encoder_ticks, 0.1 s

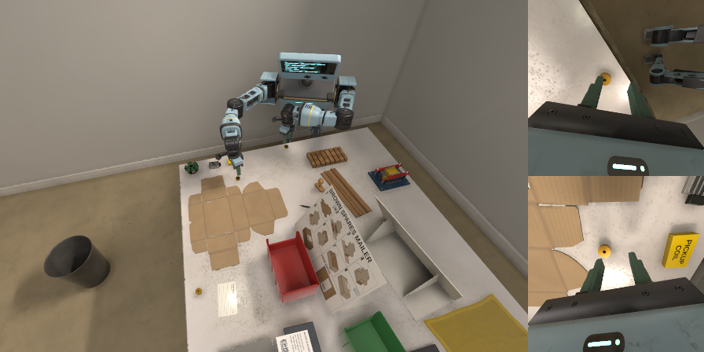R joints 133 31 -99 49 -82 90 -112, 688 -336 54, 0 1 -100, -78 -63 0, 44. L joints 133 0 -89 102 98 -89 -10, 380 -87 55, -2 0 -100, -93 37 1, 44. Torso joints 265. Base. Camera 1603 19 1107, -64 -14 -75, -18 98 -3
3561,2403,926,2603,1118,3077,778,44,3561,2044,1032,3203,3165,1036,1938,44,265,0,0,2048

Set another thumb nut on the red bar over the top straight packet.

3562,2404,926,2604,1118,3077,778,44,3559,2033,1029,3206,3154,1043,1961,44,265,0,0,2048
